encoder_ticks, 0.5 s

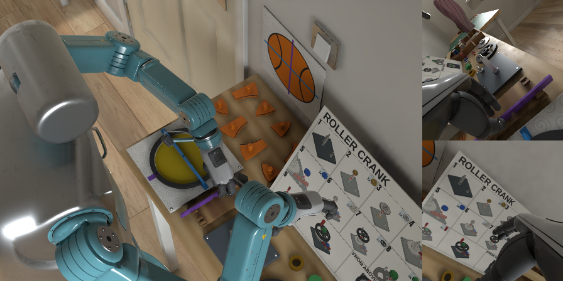R joints 41 28 -9 126 30 -115 26, 476 -263 234, 0 0 -100, 100 0 0, 96, tips 15 -12 123, 21 106 124, 4 106 125. L joints 50 23 -69 106 54 -63 -8, 382 -28 43, 0 0 -100, -20 98 0, 14, tips 15 -33 124, 21 -61 125, 4 -62 125. Torso joints 331. Camera 130 -782 1576, 16 49 -86, 93 -37 -4
2516,2368,1943,3480,2395,737,2339,96,15,-12,123,21,106,124,4,106,125,2616,2307,1265,3251,2665,1328,1956,14,15,-33,124,21,-61,125,4,-62,125,331

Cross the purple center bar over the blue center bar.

2515,2368,1943,3481,2395,737,2339,96,15,-12,123,21,106,124,4,106,125,2604,2305,1258,3233,2655,1347,1944,14,15,-33,124,21,-61,125,4,-62,125,331
